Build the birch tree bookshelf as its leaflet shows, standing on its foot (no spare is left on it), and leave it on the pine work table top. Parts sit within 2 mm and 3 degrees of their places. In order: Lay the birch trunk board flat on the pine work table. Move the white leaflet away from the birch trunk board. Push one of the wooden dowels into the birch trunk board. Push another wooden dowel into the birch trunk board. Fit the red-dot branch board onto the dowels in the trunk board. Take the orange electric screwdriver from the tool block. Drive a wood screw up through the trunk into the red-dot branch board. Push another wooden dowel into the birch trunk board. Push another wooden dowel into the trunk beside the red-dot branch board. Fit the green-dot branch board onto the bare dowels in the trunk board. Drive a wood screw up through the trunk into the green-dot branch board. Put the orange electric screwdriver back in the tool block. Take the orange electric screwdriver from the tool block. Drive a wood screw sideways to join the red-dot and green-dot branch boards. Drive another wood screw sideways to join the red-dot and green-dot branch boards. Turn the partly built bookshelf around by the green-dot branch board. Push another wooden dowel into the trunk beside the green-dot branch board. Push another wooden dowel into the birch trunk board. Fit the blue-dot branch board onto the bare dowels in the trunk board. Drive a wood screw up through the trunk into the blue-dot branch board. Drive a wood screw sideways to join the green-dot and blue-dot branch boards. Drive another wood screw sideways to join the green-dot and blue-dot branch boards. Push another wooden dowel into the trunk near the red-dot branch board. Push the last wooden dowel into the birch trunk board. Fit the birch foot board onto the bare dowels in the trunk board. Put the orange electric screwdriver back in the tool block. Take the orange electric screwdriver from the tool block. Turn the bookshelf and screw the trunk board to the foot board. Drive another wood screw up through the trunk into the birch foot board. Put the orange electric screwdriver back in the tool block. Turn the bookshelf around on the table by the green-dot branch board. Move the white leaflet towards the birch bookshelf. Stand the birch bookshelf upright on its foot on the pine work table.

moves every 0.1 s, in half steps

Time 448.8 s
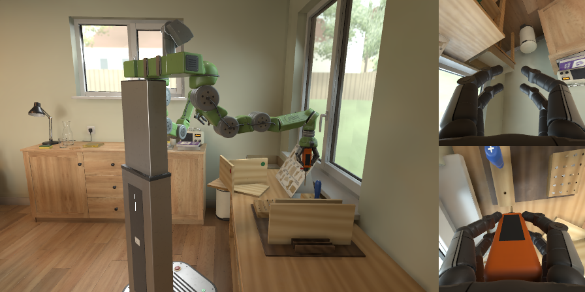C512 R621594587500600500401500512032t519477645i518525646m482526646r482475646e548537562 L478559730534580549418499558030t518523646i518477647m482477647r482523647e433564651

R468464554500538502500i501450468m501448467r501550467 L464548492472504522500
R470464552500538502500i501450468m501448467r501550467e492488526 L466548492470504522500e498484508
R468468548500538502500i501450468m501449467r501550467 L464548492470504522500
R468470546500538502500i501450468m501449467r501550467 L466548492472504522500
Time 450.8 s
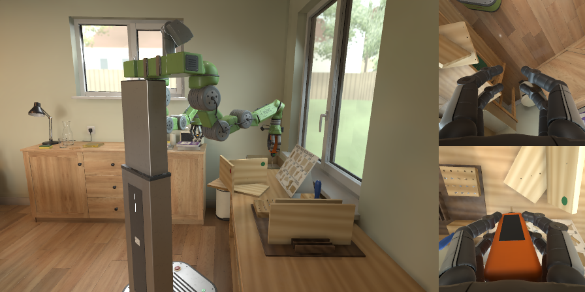C512 R583586629498600499497501600032t519477645i518525646m482526646r482475646e528536579 L460586725500600500424500565030t518523646i518477647m482477647r482523647e433551658

R454510540498538500500i502450468m502448467r502550467
R452508542500538500500i502450468m502448467r502550467
R452504542500538500500i502450468m502448467r502550467
R452502542500538500500i502450468m502448467r502550467
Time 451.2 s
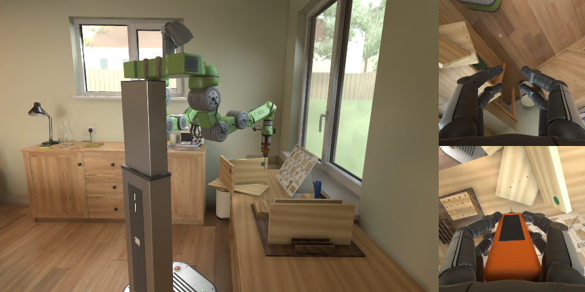C512 R574588638497600499525502597032t519477645i518525646m482526646r482475646e523536582 L460586725500600499424500565030t518523646i518477647m482477647r482523647e433550658

R454496540500538498500i502450468m502448467r502550467
R452492538500538498500i502450468m502448467r502550467
R452486536500538500500i502450468m502448467r502550467
R454482532500538500500i502450468m502448467r502550467e486516522 Le498470494
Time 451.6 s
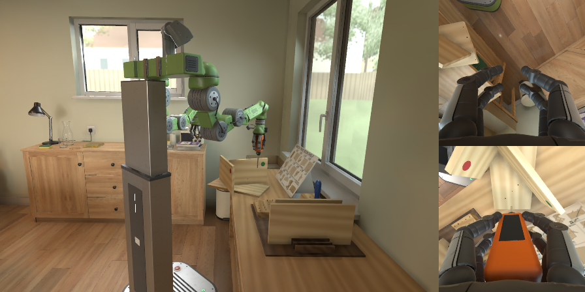C512 R564587647498600499551502586032t519477645i518525646m482526646r482475646e518533586 L460586725500600499424500565030t518523646i518477647m482477647r482523647e433551658

R456476530500538498500i502450468m502448467r502550467e486522522
R456472524500538498500i502450468m502448467r502550467e484502518
R456466520500540498500i502450468m502448467r502550467
R456458518500540498500i502450468m502448467r502550467e482482514
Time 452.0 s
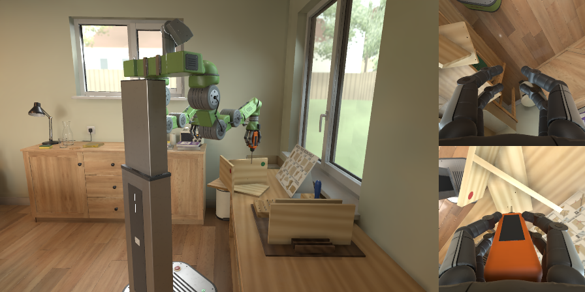C512 R555582653499600499573501568032t519477645i518525646m482526646r482475646e514534589 L460586725500600499424500565030t518523646i518477647m482477647r482523647e433547657

R456456514500538498500i502450468m502448467r502550467
R458452512502538498500i502450468m502448467r502550467e484480512
R462450506502536500500i502450468m502448467r502550467
R466454504500532500500i502450468m502448467r502550467
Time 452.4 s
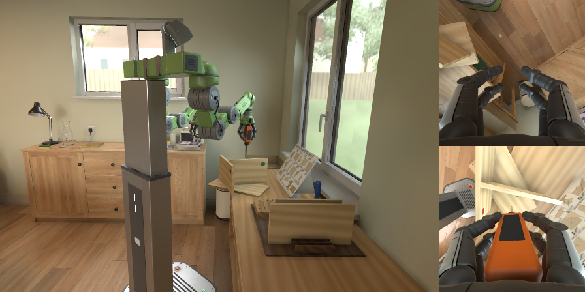C512 R546573656501600500589500546032t519477645i518525646m482526646r482475646e510530590 L460586725500600499424500565030t518523646i518477647m482477647r482523647e433547657

R474462500500524500500i502450468m502448467r502550467e490476504
R482474500500516500500i502450468m502448467r502550467e496488504
R492488498500508500500i502450468m502448467r502550467e500496504
Ri502450468m502448467r502550467e502496504
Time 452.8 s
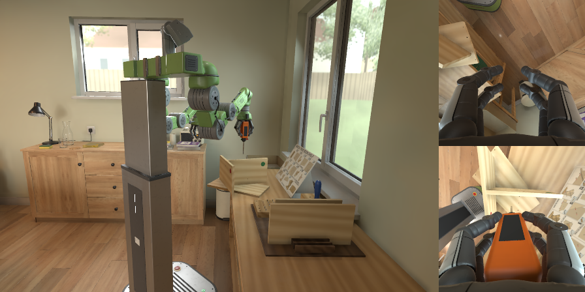C512 R542568657501600500594499533032t519477645i518525646m482526646r482475646e508527591 L460586725500600499424500565030t518523646i518477647m482477647r482523647e433547657

Rt498535483i502450468m502448467r502550467
R500496496i502450468m502448467r502550467
Ri502450468m502448467r502550467
Ri502450468m502448467r502550467
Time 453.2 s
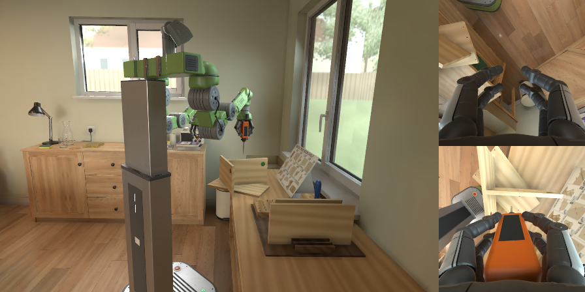C512 R542568657501600499594499533032t518476646i518524646m482526646r482476645e508527591 L460586725500600499424500565030t518523646i518477647m482477647r482523647e433547657

R500496494i502450468m502448467r502550467 L500498496
R502496494i502450468m502448467r502550467
Ri502450468m502448467r502550467
Ri502450468m502448467r502550467
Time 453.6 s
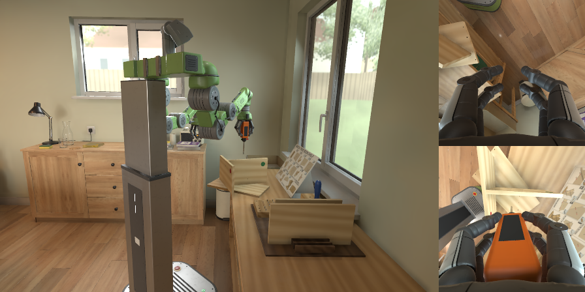C512 R542568657501600499594499534032t518476646i518524646m482526646r482476646e508527590 L460586725500600499424500565030t518523646i518477647m482477647r482523647e433547657

Ri502450468m502448467r502550467 L500496496
Ri502450468m502448467r502550467
Ri502450468m502448467r502550467 B499500497
Ri502450468m502448467r502550467 L500498496 B497499489
Ri502450468m502448467r502550467 B494498476
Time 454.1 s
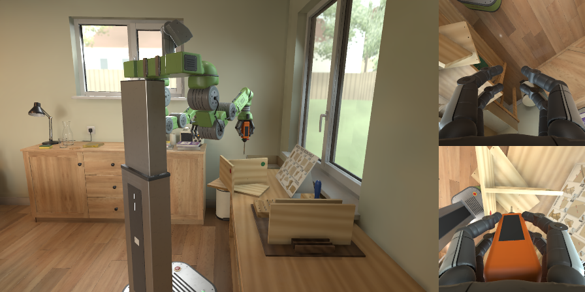C512 R544568654501600499595499532032t518476646i518524646m482526646r482476646e509527589 L463586724500600499425501566030t518523646i518477647m482477647r482523647e434547657

R500496492i502450468m502448467r502550467 B491497462
Ri502450468m502448467r502550467 L500494492502500500500 B488496449
Ri502450468m502448467r502550467 B485494439
Ri502450468m502448467r502550467 B482494431
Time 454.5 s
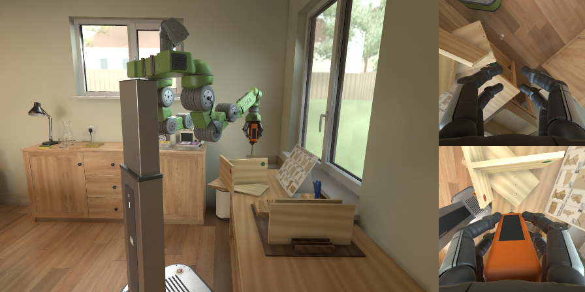C512 R555568630501600499599499516032t518476646i518524646m482526646r482476646e509527574 L486586712500600500436500577030t518523646i518477647m482477647r482523647e445547651

Ri502450468m502448467r502550467 B481494426
Ri502450468m502448467r502550467 B481494423
Ri502450468m502448467r502550467 B481494423
Ri502450468m502448467r502550467 B481494425
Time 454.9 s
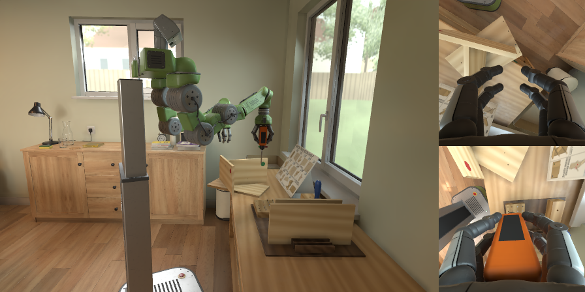C512 R562568599501600499600499497032t518476646i518524646m482526646r482476646e506527550 L511585693500600500452500588030t518523646i518477647m482477647r482523647e460547639

Ri502450468m502448467r502550467 B483495430
Ri502450468m502448467r502550467 B485495438
Ri502450468m502448467r502550467 B487496448
Ri502450468m502448467r502550467 B490496460
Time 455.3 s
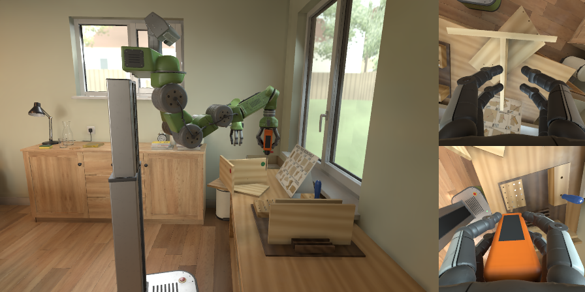C512 R564568566500600499597500477032t518476646i518524646m482526646r482476646e500527530 L532585668500600500471500596030t518523646i518477647m482477647r482523647e471547627

Ri502450468m502448467r502550467 B493498473
Ri502450468m502448467r502550467 B497499488
Ri502450468m502448467r502550467
Ri502450468m502448467r502550467
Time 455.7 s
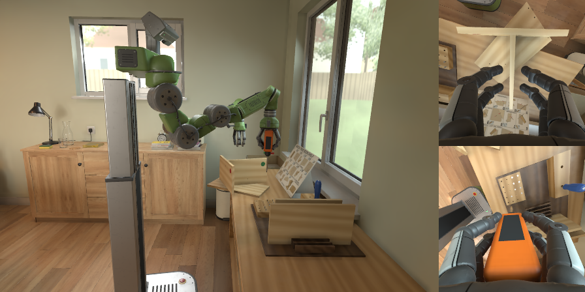C512 R563568561500600499596499474032t518476646i518524646m482526646r482476646e498527526 L535585664500600500474500597030t518523646i518477647m482477647r482523647e473547623

Ri502450468m502448467r502550467
Ri502450468m502448467r502550467
Ri502450468m502448467r502550467 L496496494
Ri502450468m502448467r502550467
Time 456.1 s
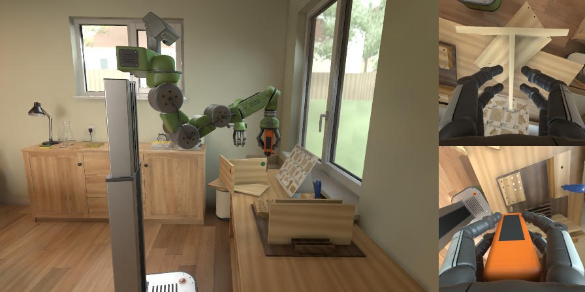C512 R563568561500600499596499474032t518476646i518524646m482526646r482476646e497527526 L535586664500600500474500597030t518523646i518477647m482477647r482523647e473547624

Ri502450468m502448467r502550467
Rt500535483i502450468m502448467r502550467
Ri502450468m502448467r502550467
Ri502450468m502448467r502550467
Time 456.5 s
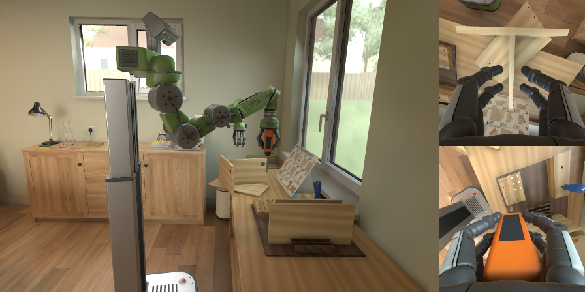C512 R563568561500600499596499474032t519476645i518524646m482526646r482475646e497527526 L535586664500600500474500597030t518523646i518477647m482477647r482523647e473547624

R496500496i502450468m502448467r502550467 L498500496
R496510496i502450468m502448467r502550467e504512502 L496510496e504514502
R498526496t499535483i502450468m502448467r502550467e504530502 L496528496e504532502
R498542498i502450468m502448467r502550467e504544502 L498544498e504544502
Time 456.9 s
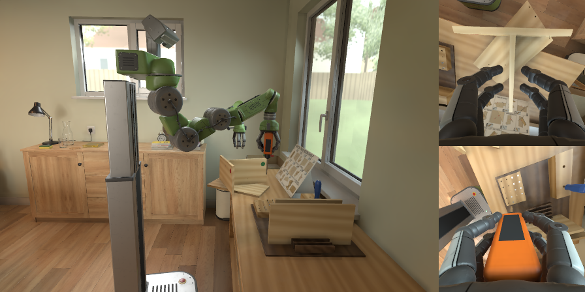C512 R563572561500600499596499474032t519476645i518524646m482526646r482475646e497530526 L535590664500600500474500597030t518523646i518477647m482477647r482523647e473550623

R498550498i502450468m502448467r502550467e504548502 L500550498e504550502
R498550498i502450468m502448467r502550467e502548502 L498550498e502550500
R498542498i502450468m502448467r502550467e504544502 L496542498e502546500
R496528496i502450468m502448467r502550467e504534502 L496528498e504536502
